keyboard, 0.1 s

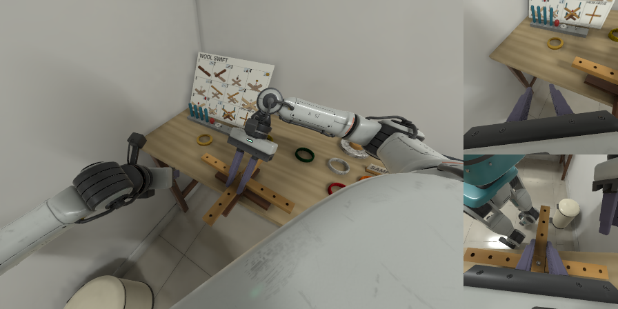R 10 411 253, -33 83 -45, -80 0 59, 29. L -210 415 301, -2 77 64, 100 0 3, 46. Base. Head -32 47. Camera 489, 0 73 68, 100 0 0

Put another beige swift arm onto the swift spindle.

R> x9
